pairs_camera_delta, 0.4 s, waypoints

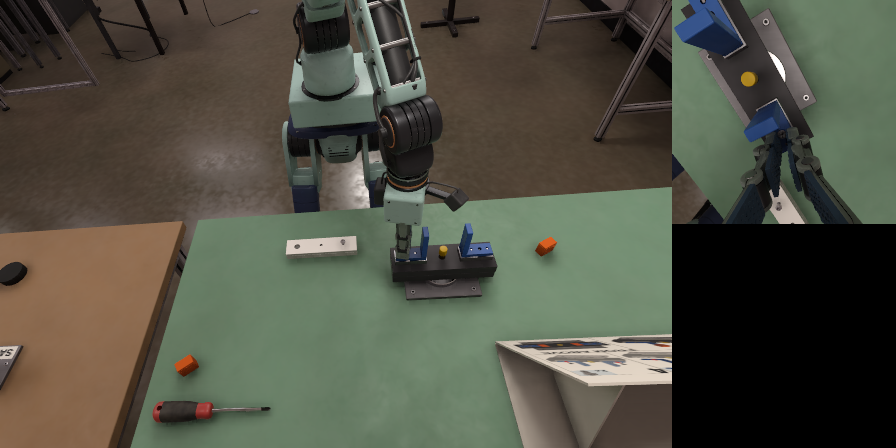R 130 44 728, 10 64 76, -24 76 -60, 9. Base. Camera 705, -10 -63 -77

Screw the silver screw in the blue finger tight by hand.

position x=+1 y=-2 z=+1 rotation rx=+2.1 ry=+11.3 rz=+13.9 grip=+15 | base forward=+0 left=+0 turn_left=+0.0
